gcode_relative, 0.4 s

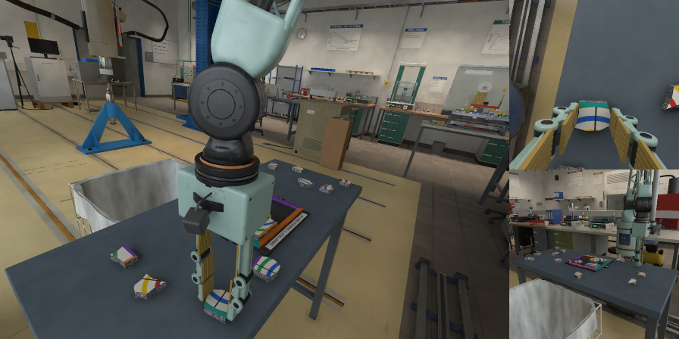R 632 340 887, 0 0 -100, 99 13 0, 53. Camera 423 563 1258, 54 -75 -37, -78 -62 9

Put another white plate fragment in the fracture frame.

G91 G1 X0.7 Y-0.7 Z19.2 A0.0 B0.0 C0.0 S43.4
